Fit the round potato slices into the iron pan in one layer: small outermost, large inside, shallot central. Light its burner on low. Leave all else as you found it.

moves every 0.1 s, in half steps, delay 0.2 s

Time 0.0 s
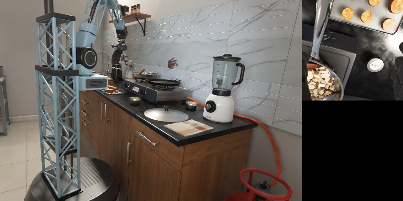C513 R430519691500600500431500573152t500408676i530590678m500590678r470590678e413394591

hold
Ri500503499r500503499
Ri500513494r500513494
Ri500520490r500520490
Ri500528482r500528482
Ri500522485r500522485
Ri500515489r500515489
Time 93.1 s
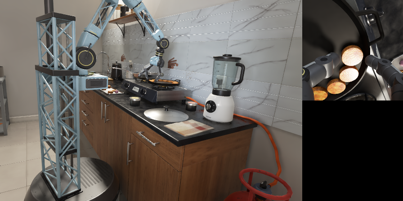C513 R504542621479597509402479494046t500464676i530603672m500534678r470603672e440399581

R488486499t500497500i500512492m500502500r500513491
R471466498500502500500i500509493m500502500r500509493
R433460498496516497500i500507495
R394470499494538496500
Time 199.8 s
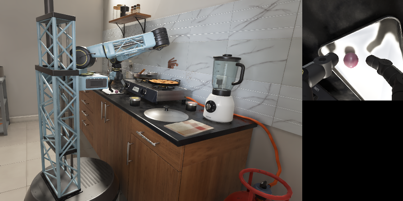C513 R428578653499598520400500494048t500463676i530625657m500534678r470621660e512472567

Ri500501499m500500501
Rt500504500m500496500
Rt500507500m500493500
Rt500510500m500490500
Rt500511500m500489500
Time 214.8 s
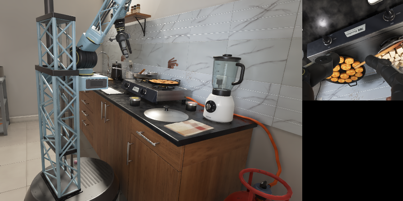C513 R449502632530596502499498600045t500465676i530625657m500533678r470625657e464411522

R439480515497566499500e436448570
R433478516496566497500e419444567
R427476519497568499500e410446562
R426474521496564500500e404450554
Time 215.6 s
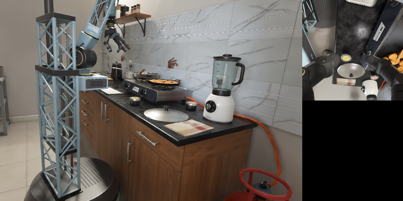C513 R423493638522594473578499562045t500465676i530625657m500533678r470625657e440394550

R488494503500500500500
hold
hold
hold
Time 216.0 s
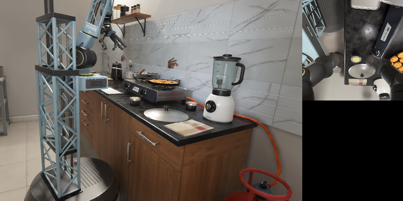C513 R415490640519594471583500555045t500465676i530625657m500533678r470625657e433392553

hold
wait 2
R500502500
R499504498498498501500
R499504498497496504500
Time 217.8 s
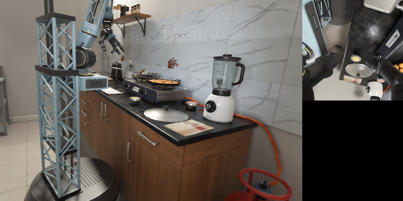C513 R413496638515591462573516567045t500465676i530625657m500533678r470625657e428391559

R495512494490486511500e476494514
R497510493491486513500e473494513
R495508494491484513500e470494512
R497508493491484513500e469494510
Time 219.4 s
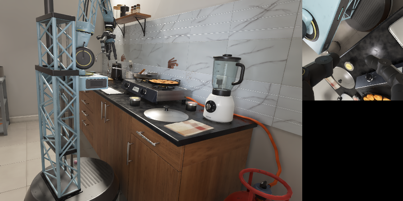C513 R409499633499586450525549584045t500465676i530625657m500533678r470625657e404387565

R496486495507484519500
R496484495509482518500
R496484495509482518500
R496482495508484516500
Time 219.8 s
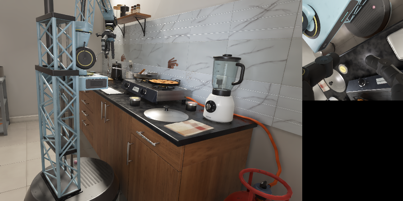C513 R408496632494588452509548587045t500465676i530625657m500533678r470625657e398386562

R496482495509484518500e482498480
R496480497510484517500e484500476
R496478495513482518500e485500472
R496474495514480520500e482500466
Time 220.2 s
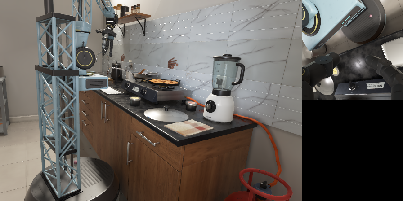C513 R407493631489589456494543590045t500465676i530625657m500533678r470625657e393386558

R495474494516480519500e485498467
R498478496515484517500e486500471
R498480496513486514500e491500476
R498480496513486514500e492500477
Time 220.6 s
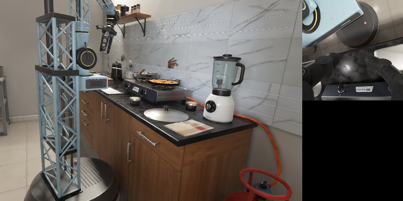C513 R406489630483591463478533592045t500465676i530625657m500533678r470625657e390386552

R496480497512486512500e493500477
R498482496512486512500e495502480
R499482498512488512500e497502479
R500482496511488510500e497500479
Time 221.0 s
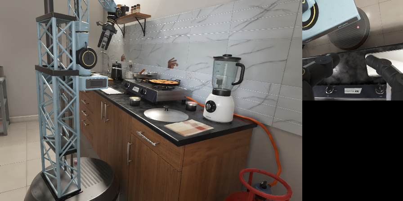C513 R405485630477592469466522591045t500465676i530625657m500533678r470625657e388386547

R500484496511490508500e499500483
R499486498509490509500e499502483
R499488498509492509500e499502485
R501488497508492507500e500502487
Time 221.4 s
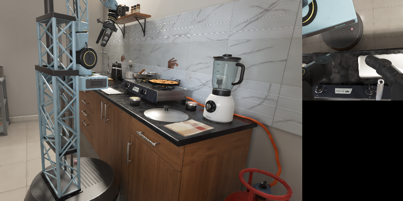C513 R405481630473593475457512589045t500465676i530625657m500533678r470625657e387386543

R501490497507494506500
R499492498506494504500
R500494500506496504500
R499494498504496503500
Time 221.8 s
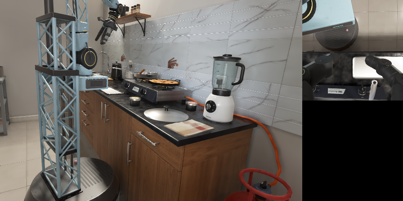C513 R405479629469593479451504587045t500465676i530625657m500533678r470625657e387386540

hold
R500498500501498502500
hold
hold
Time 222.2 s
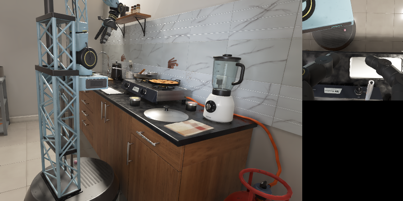C513 R405478629468593480449501586045t500465676i530625657m500533678r470625657e386386539

hold
hold
R503500501 B499500500
R504500505 B497500500
R507500506 B496500500
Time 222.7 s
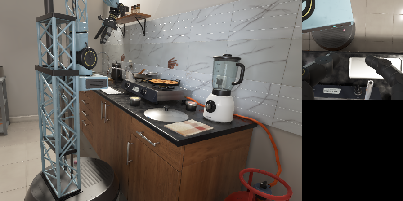C513 R405478629468593481449500586045t500465676i530625657m500533678r470625657e386386539

R508500507 B495500500
R511500508 B494500500
R511500510 B492500500
R511500510 B491500500
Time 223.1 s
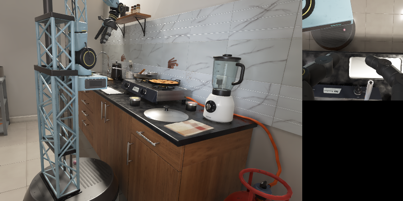C513 R405478629468593481449500586045t500465676i530625657m500533678r470625657e386386539

R513500514 B490500500
R517500517 B489500500
R518500516 B488500500
R518500516 B488500500
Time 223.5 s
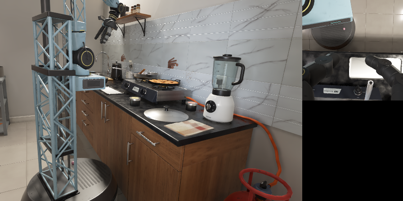C513 R405478629468593481449500586045t500465676i530625657m500533678r470625657e385386540

R520500519 B487500500
R521500521 B486500500
R523500520 B484500500
R523500520 B484500500
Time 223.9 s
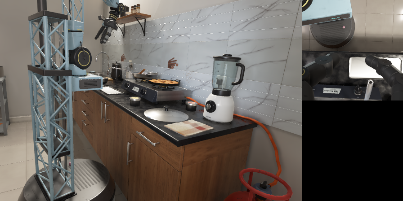C513 R405478630468593481449500586045t500465676i530625657m500533678r470625657e384386540

R524500524 B483500500
R524500524 B483500500
R524500524 B482500500
R524500524 B482500500
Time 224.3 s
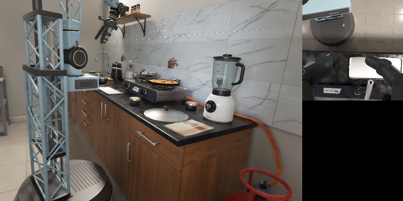C513 R405478629468593480449500586045t500465676i530625657m500533678r470625657e383386541

R527502525 B482500500
R528500527 B482500501
R527500525 B481500501
R527500525 B481500500
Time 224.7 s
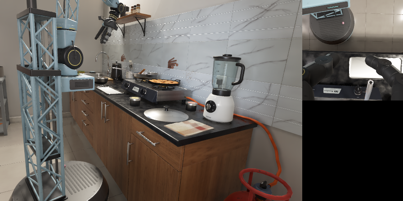C513 R405478629468593481449500586045t500465676i530625657m500533678r470625657e381386542

R527500525 B481500500
R528500527 B482500500
R527502525 B482500500
R524500524 B482500500
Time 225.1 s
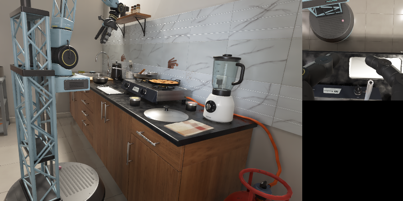C513 R405478630468593481448500586045t500465676i530625657m500533678r470625657e379387543

R526500523 B482500500
R524500524 B483500500
R524500524 B483500500
R524500522 B484500500
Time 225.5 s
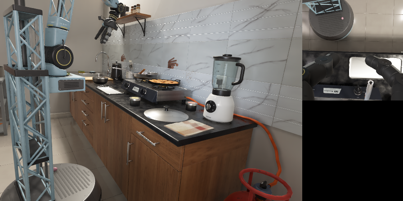C513 R405478629468593481448500586045t500465676i530625657m500533678r470625657e378388543

R521500521 B485500500
R520500519 B486500500
R520502519 B486500500
R517500517 B487500500
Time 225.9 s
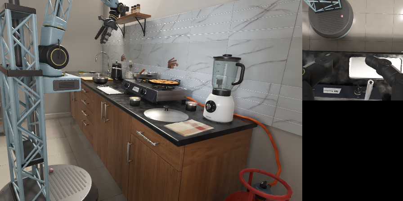C513 R405478630468593481448500586045t500465676i530625657m500533678r470625657e376389543

R516500515 B488500500
R516502515 B490500500
R515500513 B491500500
R512498512 B492500500
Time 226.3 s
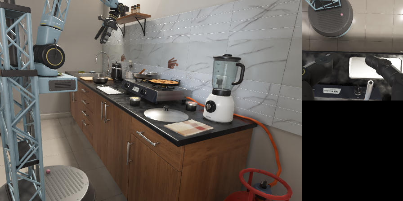C513 R405478629468593481448500586045t500465676i530625657m500533678r470625657e375390544

R511500508 B492500500
R508502507 B494500500
R507500506 B495500500
R505500506 B497500500
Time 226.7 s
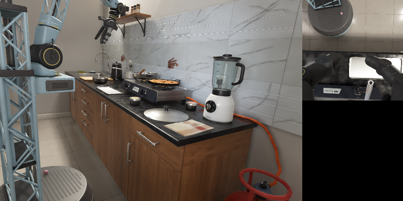C513 R405478629468593481448500586045t500465676i530625657m500533678r470625657e374391544

R504500503 B498500500
hold
hold
hold
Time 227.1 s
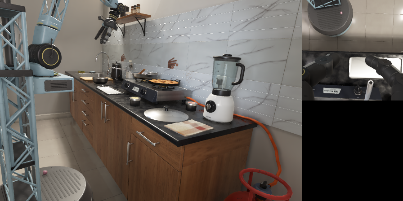C513 R405478630468593481448500586045t500465676i530625657m500533678r470625657e374391544

R475512507500502500500t500497500m500503500
R445524519500504500500t500493500m500506500
R406540531501512497500t500490500m500510500
R383550537504520494500t500489500m500511500
R368556540505530491500t500490500m500510500
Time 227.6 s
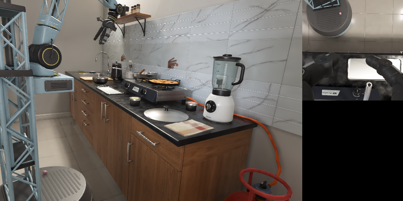C513 R400480631467593481450500586050t500463676i530625657m500536678r470625657e373391544

R365558541505534491500
R366560543505538491500
R367562541507540490500
R367568536506544489500
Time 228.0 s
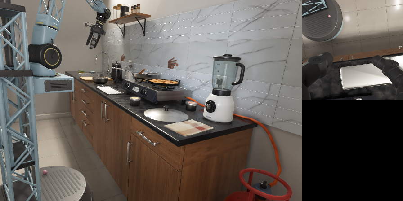C513 R376491639470594488466501594072t500452676i530625657m500547678r470625657e367390543

R369578533504546489500
R378590527503548488500
R385600519503550488500
R395608507500550487500
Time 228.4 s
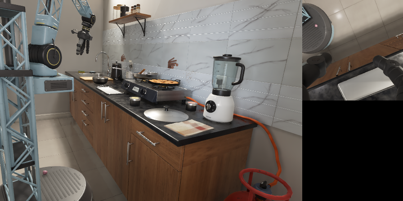C513 R350505647475597497494501600075t500450676i530625657m500548678r470625657e362390544

R408616501500550487500
R420624495499550487500
R429628489499552487500
R435632484497552488500
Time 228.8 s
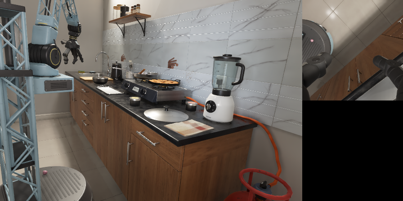C513 R330526649485599503528501596075t500450676i530625657m500548678r470625657e356393554

R442634481494552487500
R447636476492552488500
R450640473490552489500
R454642464491552491500
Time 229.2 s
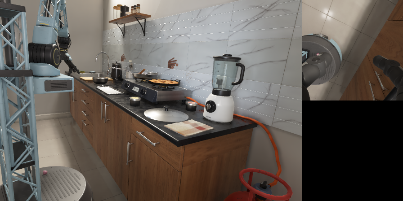C513 R317552647495600503560501580075t500450676i530625657m500548678r470625657e345400569

R461640454491552491500
R472636440492550493500
R481632432490548493500
R493626419489546496500
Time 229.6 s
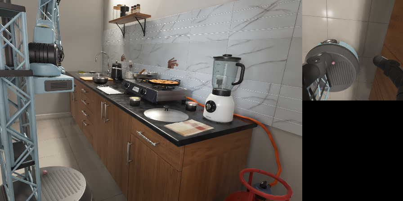C513 R308580640502600496585500553075t500450676i530625657m500548678r470625657e327413585

R501618409490544498500
R511608397490542498500
R520600391491538500500
R526596386491534500500
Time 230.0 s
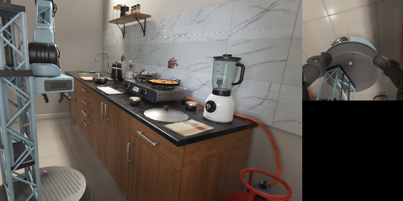C513 R305605624503599488597500522075t500450676i530625657m500548678r470625657e315428597

R531594384492532502500
R530590384494526501500
R530584389495518503500
R525574402
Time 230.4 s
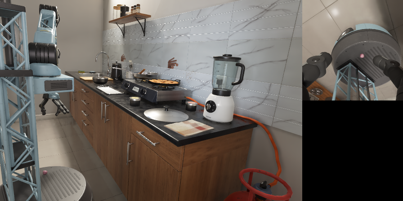C513 R310625602500598482600500498075t500450676i530625657m500548678r470625657e316443609

R521562417
R515546438500500500500
R512532455
R508518474
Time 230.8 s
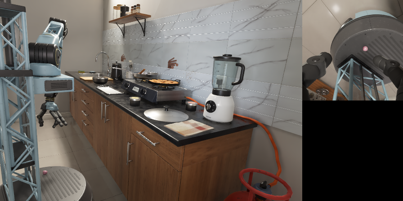C513 R315641582498598479599500490075t500450676i530625657m500548678r470625657e323461622

hold
hold
hold
hold
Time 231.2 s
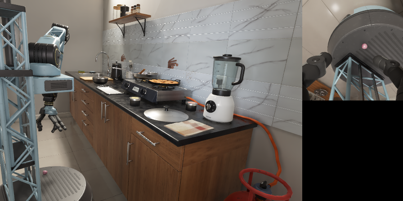C513 R317645576498598479599500489075t500450676i530625657m500548678r470625657e324468626

R500506500
R500518500e500518500
R500532500e500532500
R500546500e500546500
R500554500e500556504
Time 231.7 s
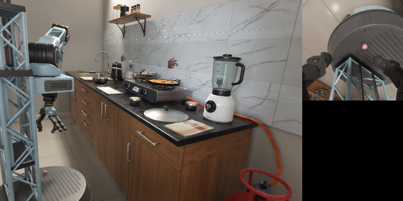C513 R317647576498598479599500489075t500450676i530625657m500548678r470625657e324470626

R502554499e500556504
R502546499e501546502
R500540500e502542499
R500540500e500542500
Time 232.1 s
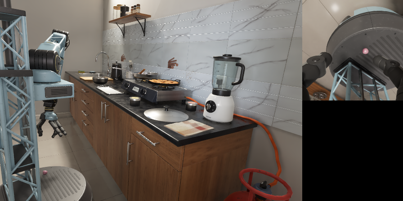C513 R317657576498598479599500489075t500450676i530625657m500548678r470625657e324480627

R500538500e500538500
R500538500e499538498
R500540500e501540497
R499544498e499544498
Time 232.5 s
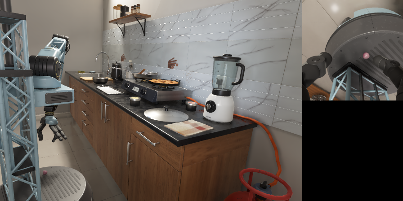C513 R317665576498598479599500489075t500450676i530625657m500548678r470625657e324488627

R499540498e501540497
R500530500e500528496
Re500512496
hold
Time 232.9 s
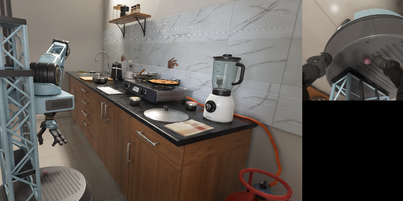C513 R316674576498598479599500489075t500450676i530625657m500548678r470625657e324497626

hold
hold
hold
hold
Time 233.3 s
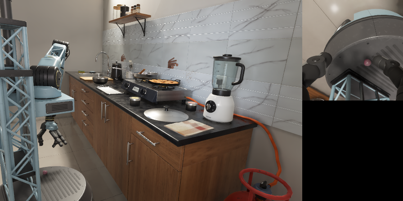C513 R317675576498598479599500489075t500450676i530625657m500548678r470625657e324498626

R510512475t500503500m500496500
R520526449503500501500t500507500m500493500e509556520
R531540421504500500500t500510500m500490500e501586526
R535544411508500498500t500507500m500494500e492604526
R536548403508502498500i500499501m500495499r500497502e489624523
